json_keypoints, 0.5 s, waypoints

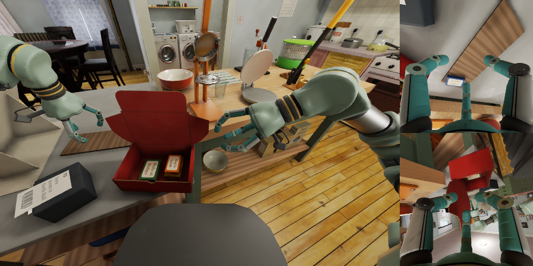R 384 -69 1021, 11 77 -63, -66 52 53, 39, tips 0 -28 147, 24 14 147, -24 14 147. L 473 414 969, 13 5 -99, 19 98 8, 74, tips 0 45 146, 39 -23 146, -39 -22 146. Base. Head 0 42. Camera 108 1 1285, 74 0 -67, 0 -100 0
{"right": {"points": [371.0, -161.9, 1095.9, 403.3, -84.6, 1005.0, 364.1, -53.7, 1036.6], "thumb": [0.0, -27.7, 146.6], "index": [24.0, 13.7, 146.5], "middle": [-23.6, 13.7, 146.6]}, "left": {"points": [457.1, 407.3, 1087.6, 482.3, 459.8, 972.6, 464.1, 367.6, 965.1], "thumb": [0.0, 45.5, 146.2], "index": [39.3, -22.6, 146.4], "middle": [-38.7, -22.0, 146.1]}, "base": [0.0, 0.0, 0.000], "head": [0.000, 0.734]}

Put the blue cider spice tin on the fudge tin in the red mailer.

{"right": {"points": [371.2, -162.3, 1095.5, 403.7, -85.0, 1004.6, 364.2, -53.9, 1036.5], "thumb": [0.0, -27.8, 146.6], "index": [24.3, 14.0, 146.6], "middle": [-23.9, 14.0, 146.7]}, "left": {"points": [537.8, 322.1, 1083.9, 570.7, 374.7, 970.8, 564.5, 280.8, 964.7], "thumb": [0.0, 45.7, 146.2], "index": [38.8, -22.7, 146.4], "middle": [-38.3, -22.0, 146.1]}, "base": [-0.2, 0.1, 0.000]}
